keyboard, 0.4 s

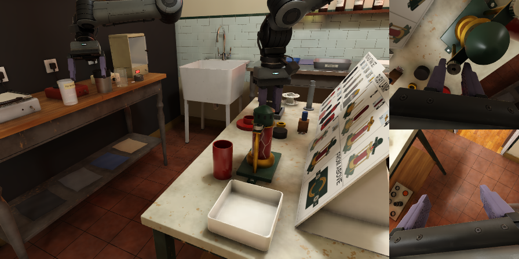R -388 164 887, 12 82 -56, -98 0 -21, 94. L 214 247 705, 0 100 0, -100 0 -10, 32. Base. Camera 415, -2 40 91, 100 4 0

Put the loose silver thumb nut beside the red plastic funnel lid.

L> a1 e51
